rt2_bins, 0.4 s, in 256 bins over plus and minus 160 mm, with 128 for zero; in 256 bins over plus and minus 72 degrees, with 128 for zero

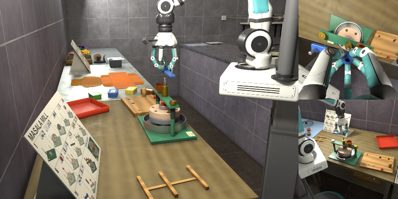R 412 139 1142, 0 0 -100, 0 -100 0, 26, tips 0 -23 147, 19 -8 145, 11 16 145, -13 16 146, -23 -4 146. Base. Camera 12 1288 1375, 37 -88 -30, -93 -38 -1

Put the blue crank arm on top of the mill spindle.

0 129 127 118 130 127 126 238 128 129 127 128 128 128 128 128 128 129 129 128 128 128 128 128 128 128
